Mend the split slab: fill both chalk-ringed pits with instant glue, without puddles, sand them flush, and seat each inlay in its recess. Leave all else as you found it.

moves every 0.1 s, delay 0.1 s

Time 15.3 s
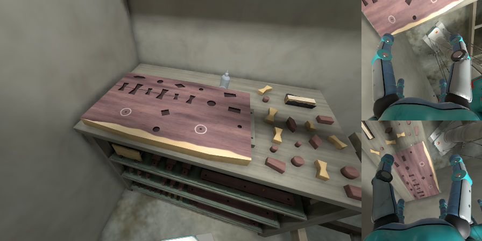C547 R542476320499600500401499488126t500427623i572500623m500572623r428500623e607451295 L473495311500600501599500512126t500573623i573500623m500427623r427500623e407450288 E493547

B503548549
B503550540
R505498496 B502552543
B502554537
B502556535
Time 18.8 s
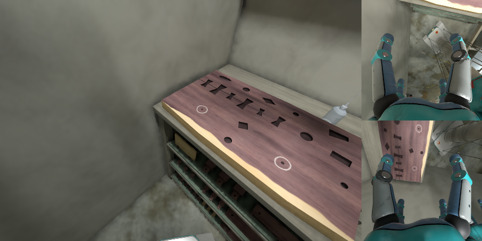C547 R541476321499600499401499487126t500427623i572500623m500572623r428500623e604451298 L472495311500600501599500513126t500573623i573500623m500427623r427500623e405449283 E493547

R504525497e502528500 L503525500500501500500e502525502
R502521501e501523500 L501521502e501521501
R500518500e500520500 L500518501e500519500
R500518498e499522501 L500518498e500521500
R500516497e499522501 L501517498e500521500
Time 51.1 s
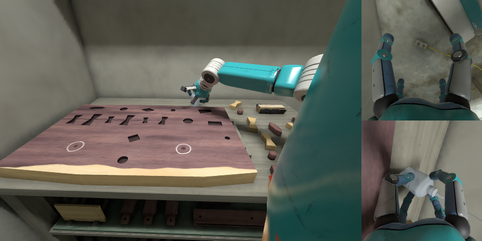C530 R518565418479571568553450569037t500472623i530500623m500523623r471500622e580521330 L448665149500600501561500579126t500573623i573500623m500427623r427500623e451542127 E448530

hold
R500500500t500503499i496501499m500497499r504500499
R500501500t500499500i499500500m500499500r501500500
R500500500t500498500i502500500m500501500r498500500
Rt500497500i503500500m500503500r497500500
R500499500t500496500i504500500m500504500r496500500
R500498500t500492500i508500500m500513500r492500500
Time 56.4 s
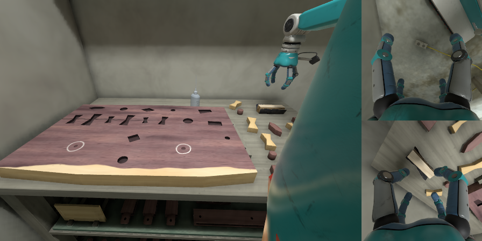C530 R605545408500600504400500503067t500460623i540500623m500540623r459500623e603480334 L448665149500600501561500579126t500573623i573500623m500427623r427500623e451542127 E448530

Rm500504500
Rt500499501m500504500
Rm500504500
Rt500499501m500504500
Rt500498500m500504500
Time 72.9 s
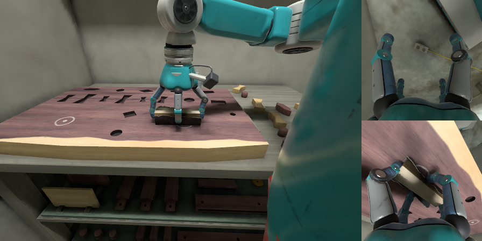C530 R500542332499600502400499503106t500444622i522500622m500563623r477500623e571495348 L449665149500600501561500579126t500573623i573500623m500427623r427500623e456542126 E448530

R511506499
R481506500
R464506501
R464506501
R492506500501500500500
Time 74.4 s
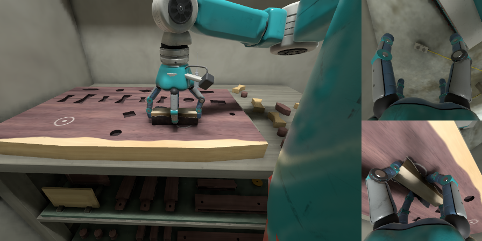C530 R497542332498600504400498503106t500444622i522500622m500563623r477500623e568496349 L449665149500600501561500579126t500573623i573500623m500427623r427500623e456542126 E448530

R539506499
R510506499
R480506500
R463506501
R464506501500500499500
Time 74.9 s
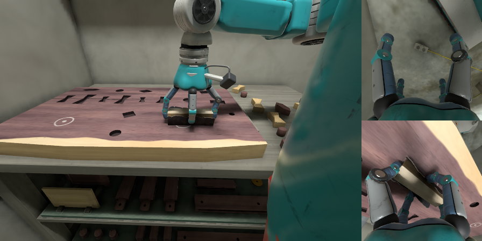C530 R504543332499600502400499503106t500443622i522500622m500563623r477500623e575493348 L448664149499600501561500579126t500573623i573500623m500427623r427500623e455542126 E448530

R492506500501500499500
R522506499502500499500
R540506498
R539506498
R511506499
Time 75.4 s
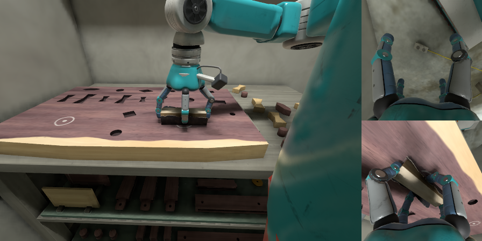C530 R504543332499600504400499503106t500444622i522500622m500563623r477500623e575492348 L449665149500600501561500579126t500573623i573500623m500427623r427500623e455542126 E448530

R481506500
R463506501
R464506501
R492506500
R523506500499500500500
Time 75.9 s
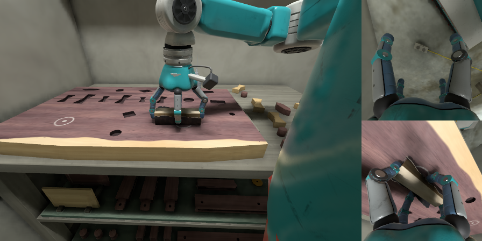C530 R496543332500600504400499503106t500443622i522500622m500563623r477500623e566497349 L448665149500600501561500579126t500573623i573500623m500427623r427500623e455542126 E448530

R540506499
R539506499
R510506499
R480506500
R463506502
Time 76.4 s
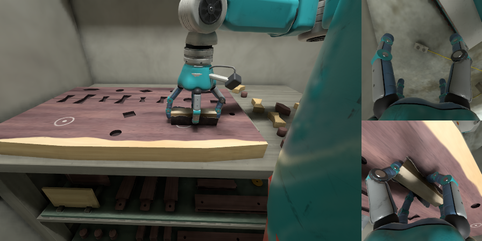C530 R507543332499600504400499503106t500443622i522500622m500563623r477500623e578490348 L448665149500600501561500579126t500573623i573500623m500427623r427500623e455542126 E448530

R462505502
R476500500
R491494500
R499485500
R500477500e496485505
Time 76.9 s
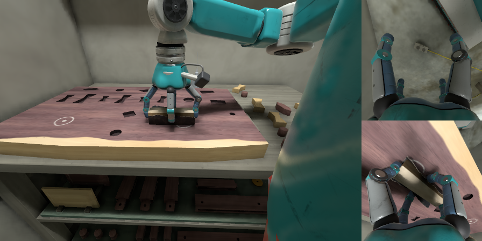C530 R494542332499600503400499503106t500443622i522500622m500563623r477500623e564497349 L449664148500600500561500579126t500573623i573500623m500427623r427500623e455542126 E448530

R500479500e497483505
R500485500e498486504
hold
R501497500
hold
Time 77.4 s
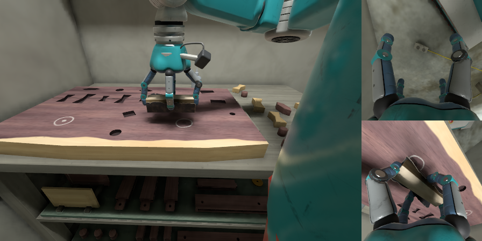C530 R494533332500600503400499503106t500443622i522500622m500563623r477500623e563490351 L448664148500600500561500579126t500573623i573500623m500427623r427500623e455542126 E448530

hold
R485499500e484501502
R469499501e467499504
R456499502e455502502
R449498502500501500500e448507498
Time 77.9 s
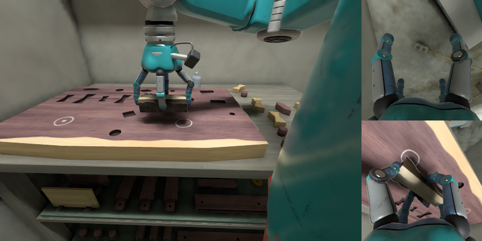C530 R487533333500600503400500503106t500443622i522500622m500563623r477500623e556490352 L448664148500600500561500579126t500573623i573500623m500427623r427500623e455542126 E448530

R447498501e446500496
R446499501e449492495
R446499502e451493491
R446499502
R446498502
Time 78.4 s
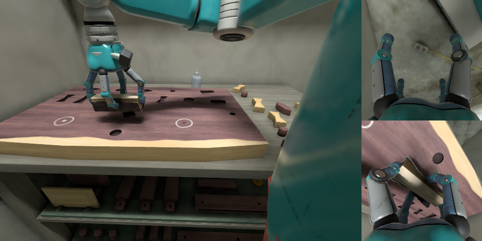C530 R458533333500600503400500504106t500443622i522500622m500563623r477500623e528489350 L448664148500600500561500579126t500573623i573500623m500427623r427500623e455542126 E448530

R446498502
R447500501
R451503501
R463509501
R478514501
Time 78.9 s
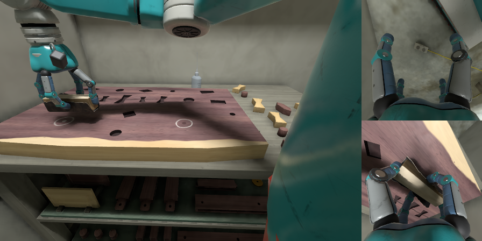C530 R429534334500600502400500504106t500443622i522500622m500563623r477500623e501486337 L449664148500600500561500579126t500573623i573500623m500427623r427500623e456542126 E448530

R491511501501500501500
hold
hold
hold
hold
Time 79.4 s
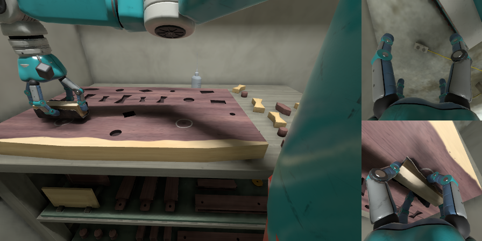C530 R423539334500600503400500504106t500443622i522500622m500563623r477500623e496487331 L449664148500600500561500579126t500573623i573500623m500427623r427500623e455542126 E448530

R500505498
R500512496
R500513497
R500509498
R501507499499500499500
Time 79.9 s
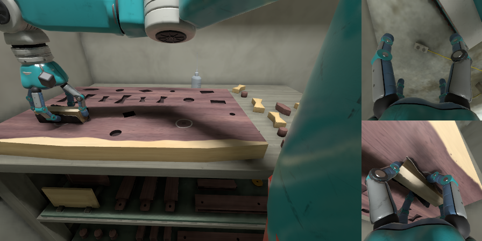C530 R422542334499600503400499504106t500443622i522500622m500563623r477500623e495489331 L448664149500600500561500579126t500573623i573500623m500427623r427500623e455542126 E448530

hold
hold
R516507498
R526506498
R508506500499500499500
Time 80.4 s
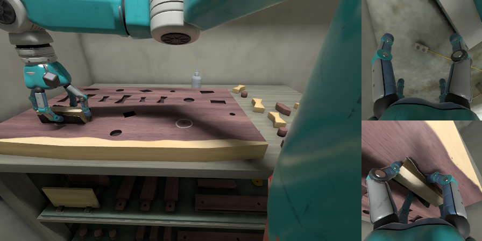C530 R426542333499600503400499503106t500444622i522500622m500563623r477500623e498490333 L449665149500600501561500579126t500573623i573500623m500427623r427500623e456542126 E448530

R480506502
R466506501499500499500
R466506501
hold
R508506499
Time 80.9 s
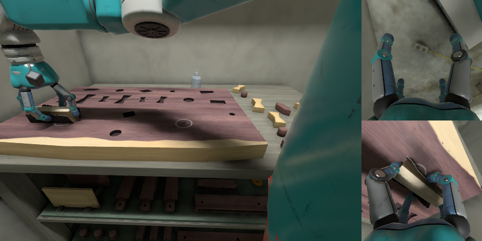C530 R415543334499600501400499504106t500443622i522500622m500563623r477500623e488487324 L448665149500600501561500579126t500573623i573500623m500427623r427500623e455542126 E448530

R527506499
R538506499e537515533
R537506498e534511528
R510506499501500499500
R480506501502500499500
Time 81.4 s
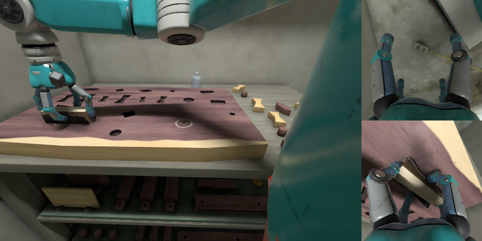C530 R428542333499600502400499503106t500444622i522500622m500563623r477500623e500490335 L448664149500600500561500579126t500573623i573500623m500427623r427500623e455542126 E448530

R466506501502500499500
R465506501
R484506500
R511506499
R530506499
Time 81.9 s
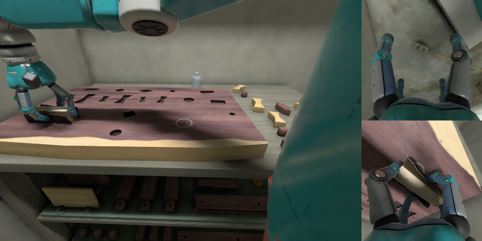C530 R416542334499600504400499503106t500444622i522500622m500563623r477500623e488486323 L449664149500600501561500579126t500573623i573500623m500427623r427500623e456542126 E448530

R540506499
R533506499
R503506501498500499500
R477506502497500499500
R466506502498500499500
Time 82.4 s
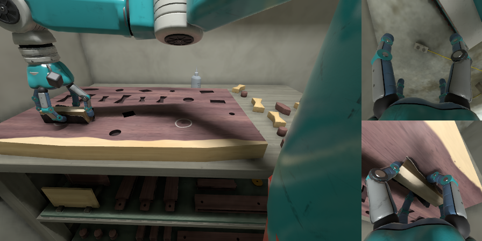C530 R424542334499600502400499504106t500443622i522500622m500563623r477500623e499490334 L448664149499600501561500579126t500573623i573500623m500427623r427500623e455542126 E448530

R467506501
R487506500
R513506499
R531506499
R540506499e538514533
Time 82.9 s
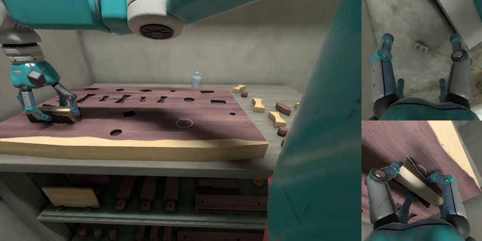C530 R419542334499600501400499503106t500444622i522500622m500563623r477500623e490487326 L449664149500600501561500579126t500573623i573500623m500427623r427500623e456542126 E448530

R533506498e530509524
R503506499501500499500
R476506501502500499500
R465506501502500499500
R467505501
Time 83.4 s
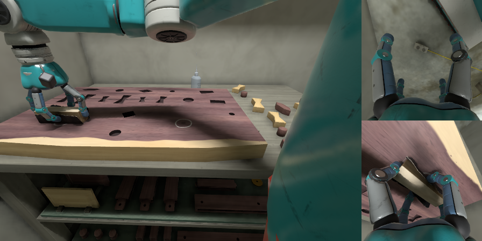C530 R421542334499600503400499503106t500443622i522500622m500563623r477500623e495489331 L448664149500600501561500579126t500573623i573500623m500427623r427500623e455542126 E448530

R489506500
R516506499
R533506499
R541506499
R527506499
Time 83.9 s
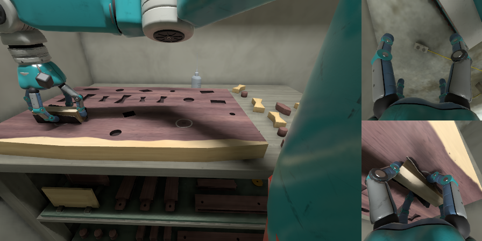C530 R423542333499600504400499503106t500444622i522500622m500563623r477500623e494489330 L448664148500600501561500579126t500573623i573500623m500427623r427500623e455542126 E448530

R496505501498500499500
R474506502
R466506501
R469505500
R492505500
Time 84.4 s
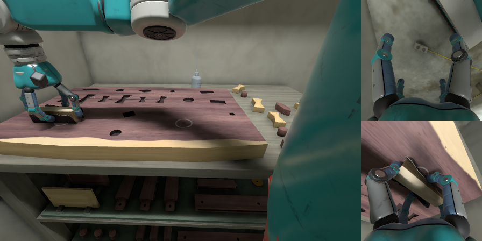C530 R417542334499600502400499503106t500443622i522500622m500563623r477500623e491488327 L448664149500600501561500579126t500573623i573500623m500427623r427500623e455542126 E448530

R517506499
R533506499
R540506499e538513533
R534503499e532507526
R520498499
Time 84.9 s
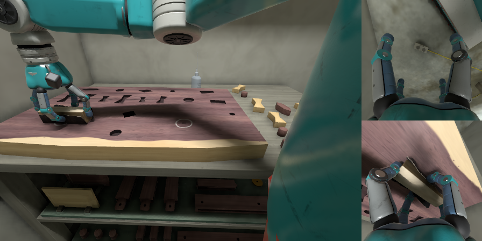C530 R427542333499600503400499503106t500444622i522500622m500563623r477500623e499490334 L448664149500600501561500579126t500573623i573500623m500427623r427500623e455542126 E448530

R508490500
R502480500
R500477499
R500482499
R500488500
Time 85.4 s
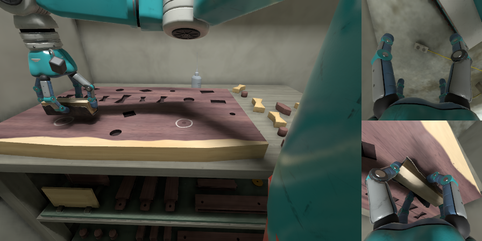C530 R430535333500600503400500503106t500443622i522500622m500563623r477500623e503488338 L448664148500600500561500579126t500573623i573500623m500427623r427500623e455542126 E448530

hold
R501497500
hold
Ri465501475r537501474
R505499502
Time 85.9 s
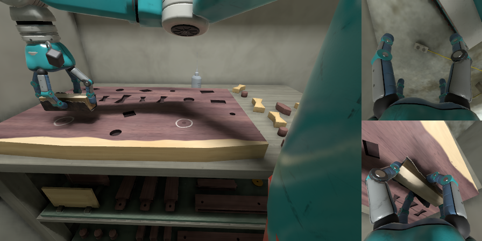C530 R431533333500600503400500503106t500443622i522500622m500563623r477500623e503486338 L448664148500600500561500579126t500573623i573500623m500427623r427500623e455542126 E448530

R516499506
R530499512
R542499517i465501475r537501474
R549499520i465501475r537501474
R551498521i465501475r537501474
